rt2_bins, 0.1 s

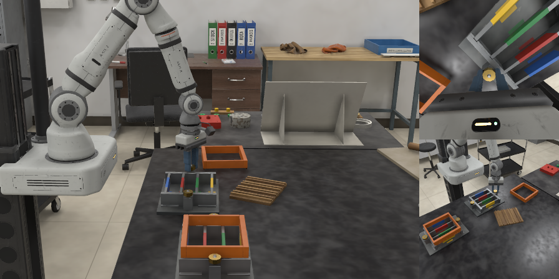R 434 114 67, 0 0 -100, -57 -82 0, 27. Base. Camera 543 -1612 719, -3 95 -31, 100 3 1

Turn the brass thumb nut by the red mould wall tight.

0 128 128 128 128 128 84 255 128 128 128
